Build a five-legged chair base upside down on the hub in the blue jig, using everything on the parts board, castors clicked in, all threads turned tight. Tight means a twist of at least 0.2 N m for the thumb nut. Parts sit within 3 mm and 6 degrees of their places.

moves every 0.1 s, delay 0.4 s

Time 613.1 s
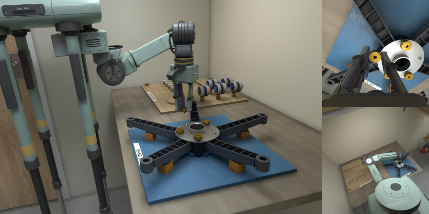C520 R520573444499600501579501439025e524518534

R501500500
hold
R501501500
R500503501
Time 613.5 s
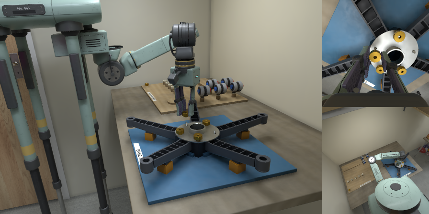C520 R520573438500600500581500441025e526519528

R500505501500500501500
R501506500
R501506500
R500507500
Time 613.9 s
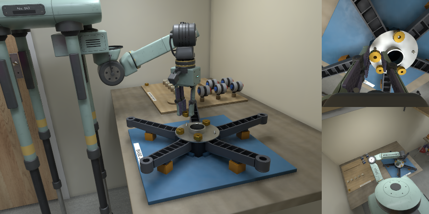C520 R520573438500600500581500441025e526519528

R500507500
R500507500
R500508500
R500508500
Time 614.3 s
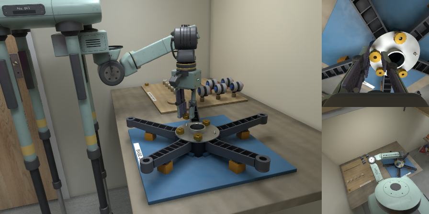C520 R520576438499600500581500441025e526521528

R500506500
R500505500
hold
hold
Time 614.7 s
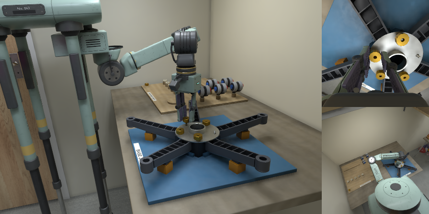C520 R520579438500600500581500441025e527522528

R501501500500511500506
R501501500500525500500e502506499
R501501500500536500500
R501501500500544499500
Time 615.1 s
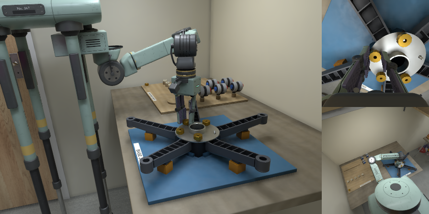C520 R520581438499600500581500441025e527523528

R501501500500549499500e505516497
R501501499500551500500
R501501499500550500500e504514497
R501501499500549500500
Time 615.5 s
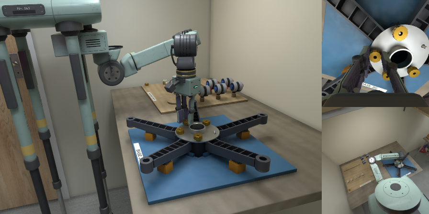C520 R520581438499600500557500418025e528526528

R501501500500549500500e503513498
R501501500500549500500e501505499
R501501499500551500500e499495501
R500501499500551500500e500498500
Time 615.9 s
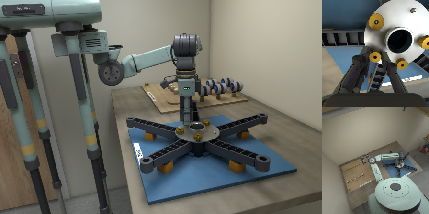C520 R520581438500600500485500401025e530532527

R500501499499549499500
R500501500499547500500e500503500
R501501500500529500500
hold
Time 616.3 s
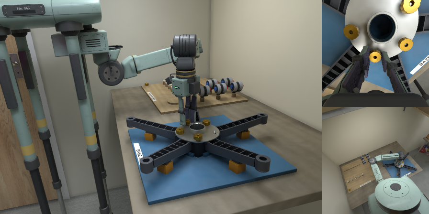C520 R520581438499600501422500438025e530534526

R501501499
hold
R501501499500498500510
R501501499500488500506
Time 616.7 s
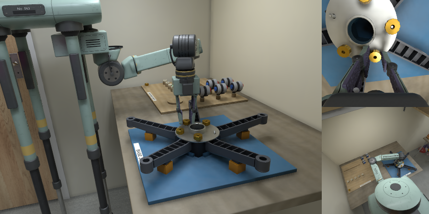C520 R520581438500600500400500495025e531535526

R501501500500476500500e498491502
R500500501500463500500
R499499500500452499500
R500500500500447500500e496485503
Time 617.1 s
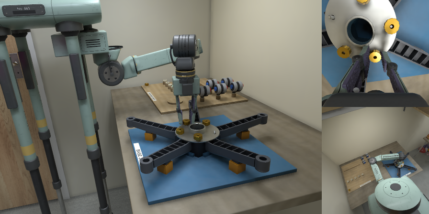C520 R520581437500600501400500492027e531535526

R500500500500446500500
R500500501500446500500e495483503
R500500501500447500500
R501500500500447500500e494483503
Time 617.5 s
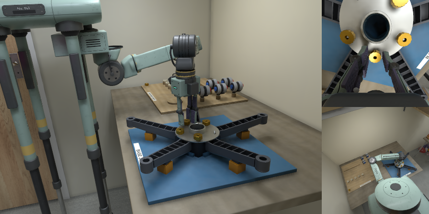C520 R520581437500600501423501437031e530531526

R500500500500446500500e498495502
R500499500500445500500
R500500500500447500500
R500500501500448500500
